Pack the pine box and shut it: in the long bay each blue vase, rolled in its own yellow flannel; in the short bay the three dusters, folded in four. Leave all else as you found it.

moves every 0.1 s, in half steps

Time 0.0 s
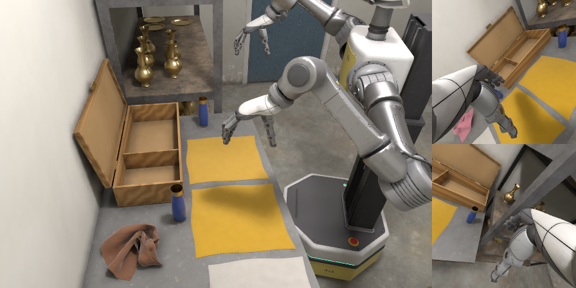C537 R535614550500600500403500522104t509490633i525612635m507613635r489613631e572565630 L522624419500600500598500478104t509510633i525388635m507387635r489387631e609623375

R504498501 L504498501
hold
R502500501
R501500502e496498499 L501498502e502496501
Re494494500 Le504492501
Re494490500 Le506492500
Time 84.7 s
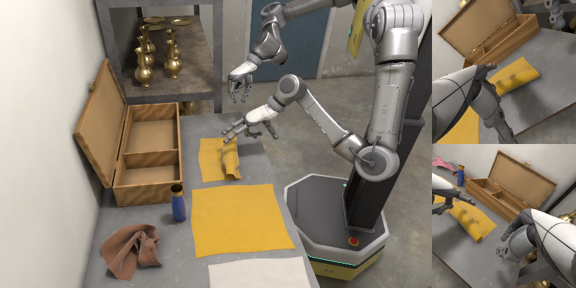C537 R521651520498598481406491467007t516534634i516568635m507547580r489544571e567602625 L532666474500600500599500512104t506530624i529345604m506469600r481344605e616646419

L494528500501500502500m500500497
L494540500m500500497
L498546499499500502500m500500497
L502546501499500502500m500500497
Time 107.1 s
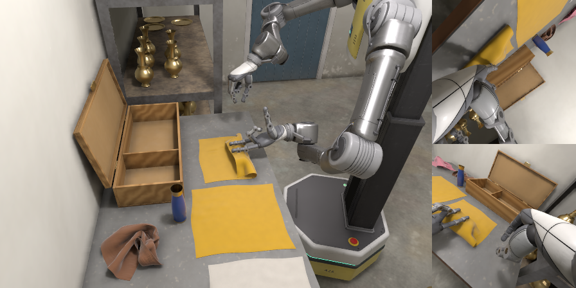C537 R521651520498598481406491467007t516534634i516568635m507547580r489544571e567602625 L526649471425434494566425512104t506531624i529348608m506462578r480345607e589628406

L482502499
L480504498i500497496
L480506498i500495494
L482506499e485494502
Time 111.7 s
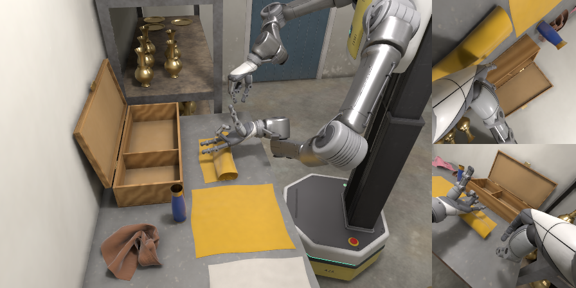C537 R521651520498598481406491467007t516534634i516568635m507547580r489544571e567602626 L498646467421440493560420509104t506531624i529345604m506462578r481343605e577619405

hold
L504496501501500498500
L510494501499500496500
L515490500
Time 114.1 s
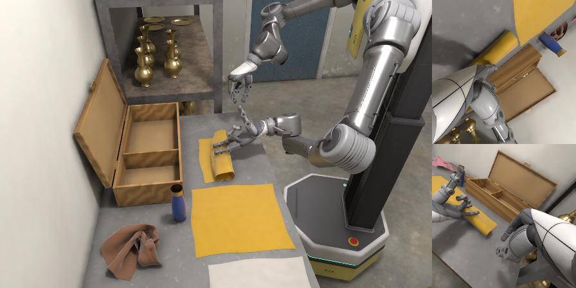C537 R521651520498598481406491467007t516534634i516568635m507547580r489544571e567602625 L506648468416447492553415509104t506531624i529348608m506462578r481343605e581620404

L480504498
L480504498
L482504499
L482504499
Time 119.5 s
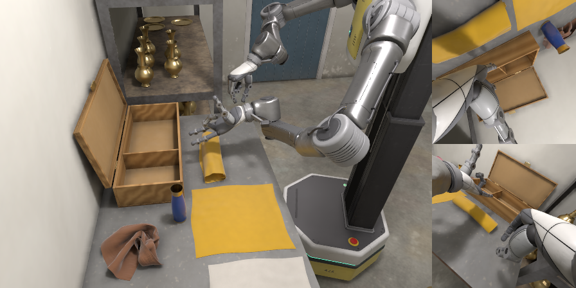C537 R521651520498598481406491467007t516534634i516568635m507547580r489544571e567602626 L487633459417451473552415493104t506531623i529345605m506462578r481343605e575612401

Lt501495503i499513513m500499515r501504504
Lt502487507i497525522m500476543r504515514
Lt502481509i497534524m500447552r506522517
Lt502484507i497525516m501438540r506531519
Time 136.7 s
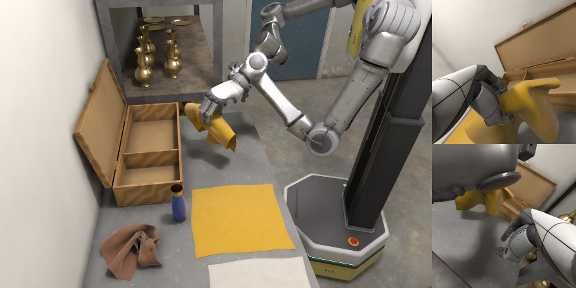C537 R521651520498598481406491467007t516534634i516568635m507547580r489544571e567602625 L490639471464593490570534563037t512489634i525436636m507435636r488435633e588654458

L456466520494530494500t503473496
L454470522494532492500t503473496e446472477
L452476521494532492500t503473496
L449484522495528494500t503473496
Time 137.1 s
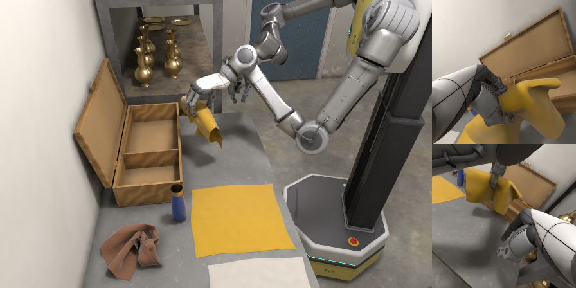C537 R521651520498598481406491467007t516534634i516568635m507547580r489544571e567602625 L481635475467594493583532546037t512489634i525436636m507435636r488435633e577648454

L449490524494522498500t503473496
L446494527496516501500t503473496
L445496529498514501500t503473496
L443496531498512501500t503473496
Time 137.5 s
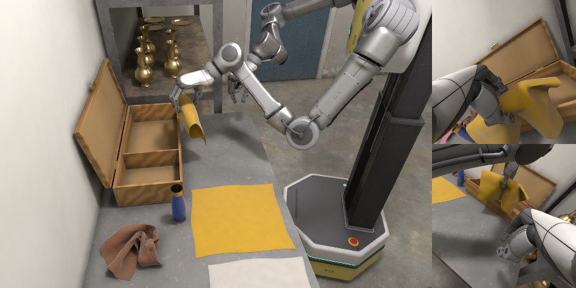C537 R521651520498598481406491467007t516534634i516568635m507547580r489544571e567602625 L468633480469595495590531530037t512489634i525436636m507435636r488435633e569643454

L440496532497512503500t503473496e458472508
L438496531497512503500t503473496
L439496530498512501500t503473496
L439496530498512501500t503473496
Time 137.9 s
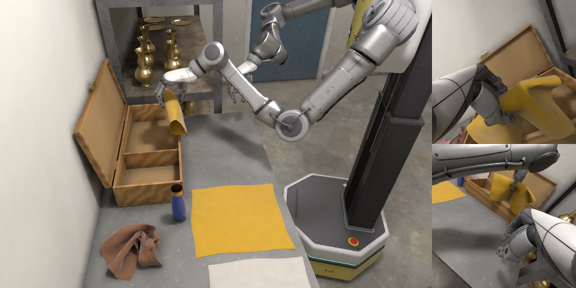C537 R521651520498598481406491467007t516534634i516568635m507547580r489544571e567602625 L454633487468595495592532522037t512489634i525436636m507435636r488435633e560637456

L440496526497512503500t503473496
L442496520496510505500t503473496
L441500516496508505500t503473496
L438510511498504506500t503473496
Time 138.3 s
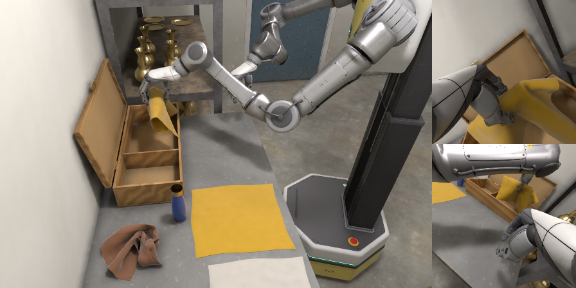C537 R521651520498598481406491467007t516534634i516568635m507547580r489544571e567602625 L440634491466594495593534514037t512489634i525436636m507435636r488435633e553631460

L436522504500502508500t503473496
L439532500500502508500t503473496
L449538497500502508500t503473496
L466544496500502508500t503473496
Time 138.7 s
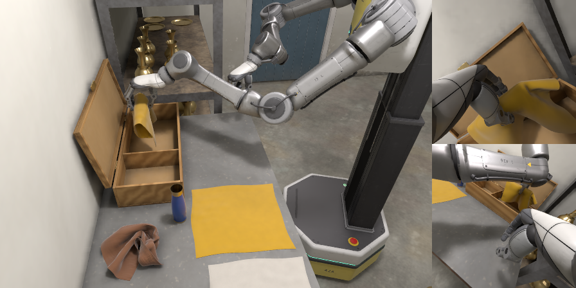C537 R521651520498598481406491467007t516534634i516568635m507547580r489544571e567602625 L427641491462592495592538512037t512489634i525436636m507435636r488435633e548626463

L482548499500502508500t503473496
L494550500500500508500t503473496e505506506
L500546500t503473496
L502532501499500504500t503473496
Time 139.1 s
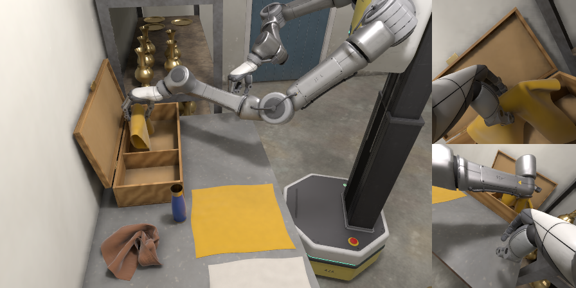C537 R521651520498598481406491467007t516534634i516568635m507547580r489544571e567602625 L423651490458590494590543512037t512489634i525436636m507435636r488435633e549628464

L502518501t503473496
Lt503473496
Lt503473496
Lt503473496
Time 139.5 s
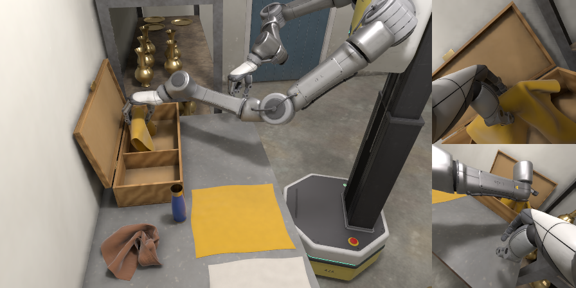C537 R521651520498598481406491467007t516534634i516568635m507547580r489544571e567602625 L423654490457590494589543511037t512489634i525436635m507435636r488435633e550628465

Lt503473496
Lt503473496
Lt503473496
Lt503473496
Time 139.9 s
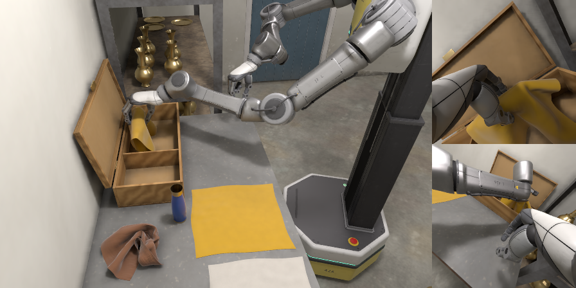C537 R521651520498598481406491467007t516534634i516568635m507547580r489544571e567602625 L423654490457590494589543511037t512489634i525436635m507435636r488435633e550628465

L504494501t503473496
Lt503473496
Lt503473496
Lt503473496
Lt503473496
Lt503473496
Lt503473496
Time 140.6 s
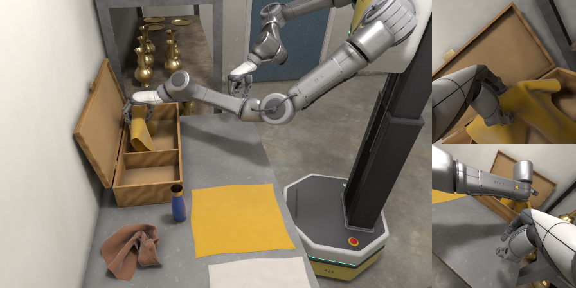C537 R521651520498598481406491467007t516534634i516568635m507547580r489544571e567602625 L423654490457590494589543511037t512489634i525436635m507435636r488435633e550628464

L502490501499500502500t503473496
L502484501t503473496
L502480501499500502500t503473496
L500478500t503473496
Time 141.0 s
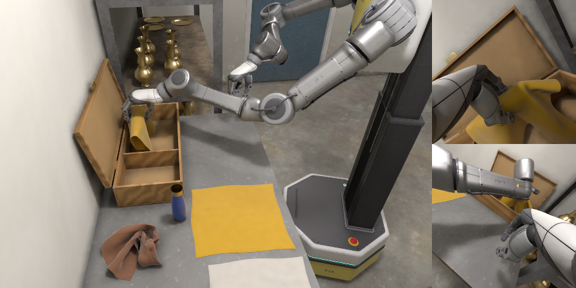C537 R521651520498598481406491467007t516534634i516568635m507547580r489544571e567602625 L423651490456590494589545511037t512489634i525436635m507435636r488435633e550628464

L500480500499500502500t503473496
L501484502t503473496
Lt503473496
Lt503473496
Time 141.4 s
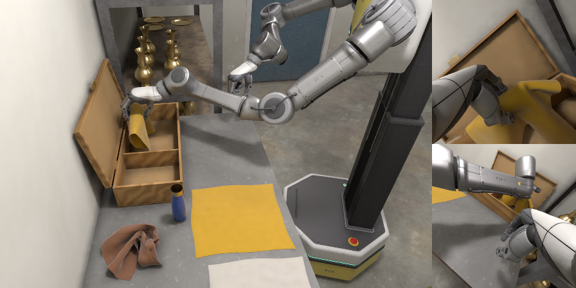C537 R521651520498598481406491467007t516534634i516568635m507547580r489544571e567602625 L422649490455589494589545511037t512489634i525436635m507435636r488435633e549628464

Lt503473496
Lt503473496
Lt503473496
Lt503473496
L504498501t503473496
L504502501t503473496
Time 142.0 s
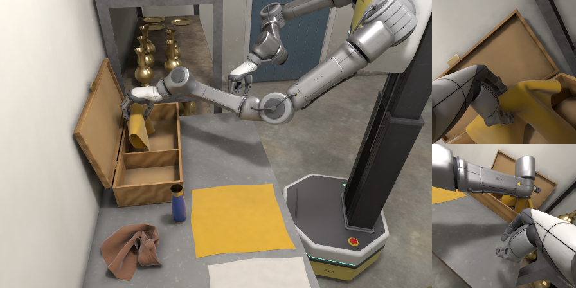C537 R521651520498598481406491467007t516534634i516568635m507547580r489544571e567602625 L422650490455589494589545511037t512489634i525436635m507435636r488435633e549628464

L504510501t503473496
L504518501t503473496
L508520500t503473496
L510518501501500496500t503473496
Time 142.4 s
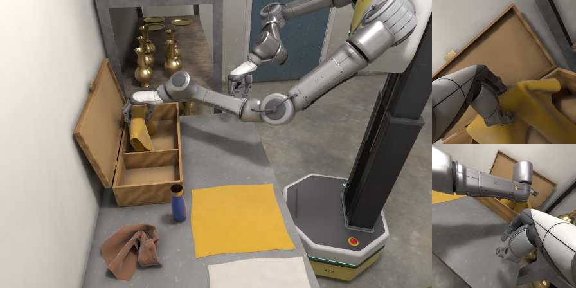C537 R521651520498598481406491467007t516534634i516568635m507547580r489544571e567602625 L423654490456589494589545511037t512489634i525436635m507435636r488435633e550629465

L518514503502500492500t503473496
L526508504501500490500t503473496
L532506504501500490500t503473496
L536504505502500488500t503473496
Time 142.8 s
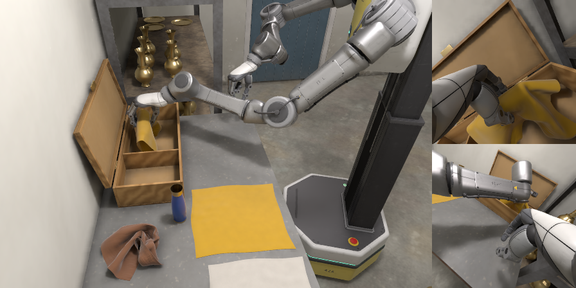C537 R521651520498598481406491467007t516534634i516568635m507547580r489544571e567602625 L428657491462592496592538512037t512489634i525436635m507435636r488435633e552631464

L534508504500500485500t503473496
L530510505501500484500t503473496
L525512506501500482500t503473496
L525514506502500480500t503473496
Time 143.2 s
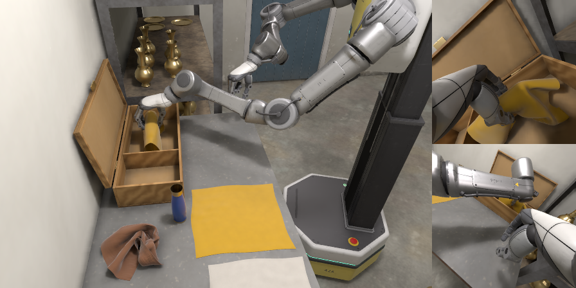C537 R521651520498598481406491467007t516534634i516568635m507547580r489544571e567602625 L435661492474596497596526512037t512489634i525436635m507435636r488435633e554632464

L524516503503500478500t503473496
L522516503503500478500t503473496
L520516502502500480500t503473496
L518518503502500480500t503473496
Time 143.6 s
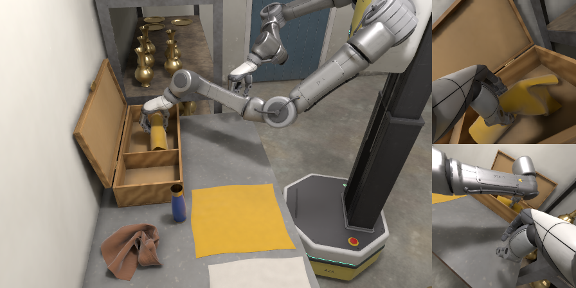C537 R521651520498598481406491467007t516534634i516568635m507547580r489544571e567602625 L440665492489599499599511513037t512489634i525436635m507435636r488435633e552631465

L516518503502500480500t503473496
L514518502503500478500t503473496
L512518502503500478500t503473496
L512518502502500480500t503473496
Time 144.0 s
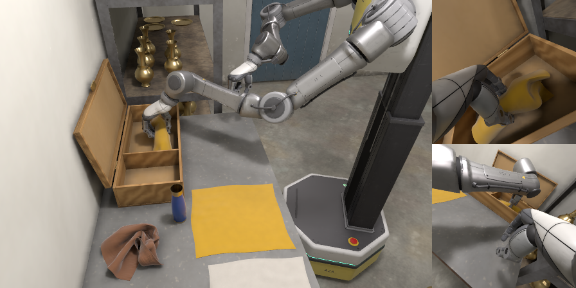C537 R521651520498598481406491467007t516534634i516568635m507547580r489544571e567602625 L443670493505600501599495513037t512489634i525436635m507435636r488435633e549628467

L510516503501500482500t503473496
L510514503501500484500t503473496
L506510502500500487500t503473496
L504504499500500492500t503473496
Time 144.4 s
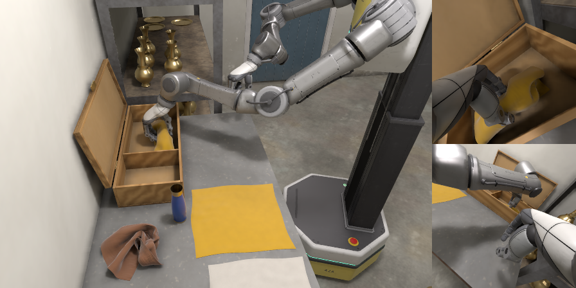C537 R521651520498598481406491467007t516534634i516568635m507547580r489544571e567602625 L444674493516599502598484513037t512489634i525436635m507435636r488435633e546624470

L504500499t503473496
Lt503473496
L504496501t503473496
Lt503473496
Lt503473496
L504498501501500498500t503473496
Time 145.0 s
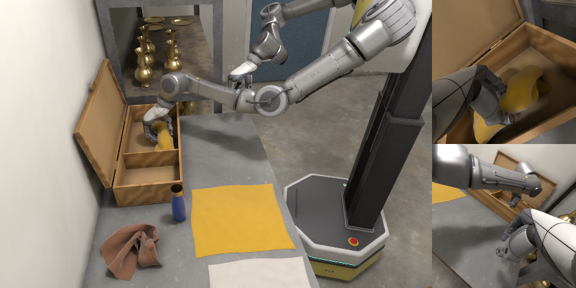C537 R521651520498598481406491467007t516534634i516568635m507547580r489544571e567602625 L444674493517599502598483513037t512489634i525436635m507435636r488435633e546624470

L504500501t503473496
L503502503501500498500t503473496
L505504504501500496500t503473496
L505504504499500496500t503473496
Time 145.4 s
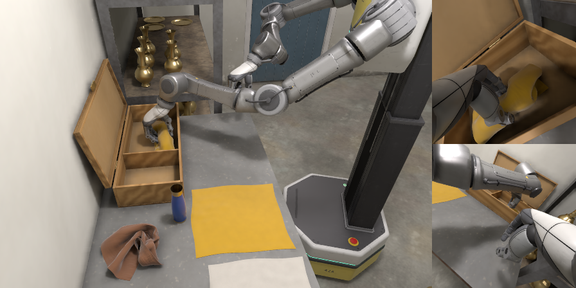C537 R521651520498598481406491467007t516534634i516568635m507547580r489544571e567602625 L445675493519598503597481512037t512489634i525436635m507435636r488435633e545623471

L504504501t503473496
L504500501501500498500t503473496
Lt503473496
Lt503473496
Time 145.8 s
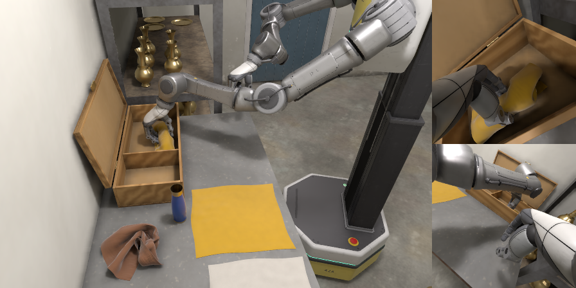C537 R521651520498598481406491467007t516534634i516568635m507547580r489544571e567602625 L445676494521598503597479512037t512488634i524436635m507435636r488435633e545623472

Lt503473496
L504498501t503473496
Lt502477497i500505498m499503498r501501498
Lt501487499i500491500m499491499r501492499
Lt501495500i501481500m499481499r501486499
Lt500499500i500481500m500483499r500481499
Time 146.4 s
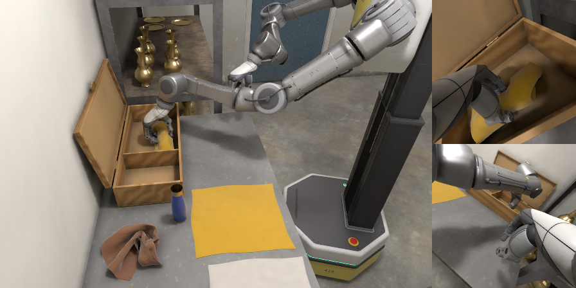C537 R521651520498598481406491467007t516534634i516568635m507547580r489544571e567602625 L445676494521598503597479513040t513483634i525427636m506426636r489427632e545623472

Li500482499m500486499r500483499
Li499486499m500494500r500490499
Li499489499r500497500
Lr500501500
